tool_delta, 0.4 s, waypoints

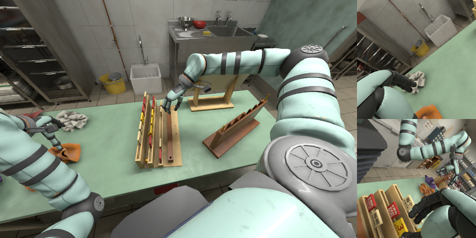R -11 371 358, -11 99 -7, -84 -13 -52, 22, tips 12 22 104, 20 57 105, 6 57 105. L -390 366 216, 0 100 0, 48 0 -88, 81, tips 13 10 103, 18 -89 104, 3 -90 105. Base. Head -29 46. Camera 605, 3 77 64, 100 -4 0

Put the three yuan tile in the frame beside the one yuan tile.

R460584593497492551501t500500499i500500500m500500500 L500500501 B500500500
